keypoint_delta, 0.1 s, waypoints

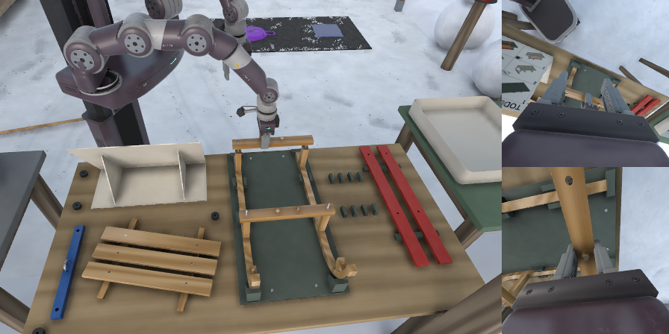R 75 822 872, 0 100 0, -12 0 99, 33. L -32 644 1038, 1 100 0, 94 -1 35, 64. Base. Camera 994, 2 74 67, 100 -3 0

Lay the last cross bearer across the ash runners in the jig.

R499505500498500534506500467 L500500500500500500500500500 B500500500
